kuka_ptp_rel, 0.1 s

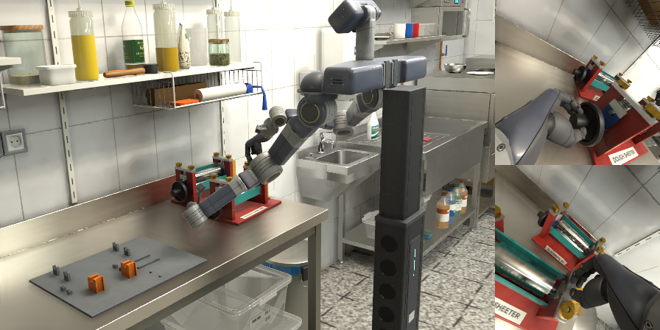R joints 25 60 -78 85 30 -74 52, 581 -66 195, 1 0 -100, 100 8 1, 6, tips 15 36 124, 24 57 125, 6 57 125, -10 40 66, -21 39 60. L joints 8 44 83 39 18 -92 -45, 556 251 80, 7 -94 -34, -100 -7 0, 22, tips 14 -29 124, 24 -66 125, 5 -66 125, -10 -43 56, -22 -42 51. Torso joints 786. Base. Camera -821 1602 768, 63 -73 -26, -76 -65 -3

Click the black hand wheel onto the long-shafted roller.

R: PTP_REL {A1 0.01, A2 -0.24, A3 -0.12, A4 -0.22, A5 -0.20, A6 0.30, A7 -0.02}
R: GRIP(6.3)
L: PTP_REL {A1 0.03, A2 0.02, A3 -0.02, A4 -0.08, A5 -0.03, A6 0.06, A7 0.01}
L: GRIP(7.0)
